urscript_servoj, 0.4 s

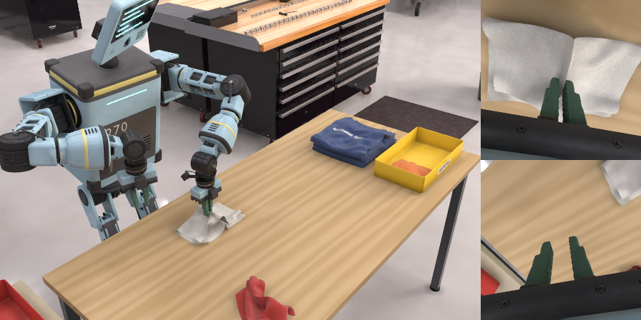R joints 115 45 -104 112 -81 83 -95, 417 -202 241, -1 0 -100, 34 94 0, 24. L joints 104 15 -123 95 90 -58 81, 424 67 58, 0 1 -100, -3 100 1, 7. Torso joints 504. Base. Camera 1522 -909 1138, -59 62 -51, 73 68 -2
servoj([2.0126, 0.7899, -1.8168, 1.9630, -1.4222, 1.4480, -1.6554]) # right
rq_move(200) # right
servoj([1.8166, 0.2666, -2.1438, 1.6627, 1.5708, -1.0186, 1.4162]) # left
rq_move(239) # left
set_torso([0.504])
set_base([0.000, 0.000, 0.0000])

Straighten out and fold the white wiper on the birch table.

servoj([2.0162, 0.7906, -1.8152, 1.9639, -1.4213, 1.4498, -1.6550]) # right
servoj([1.8797, 0.2797, -2.1337, 1.7018, 1.6166, -1.0394, 1.4141]) # left
rq_move(244) # left
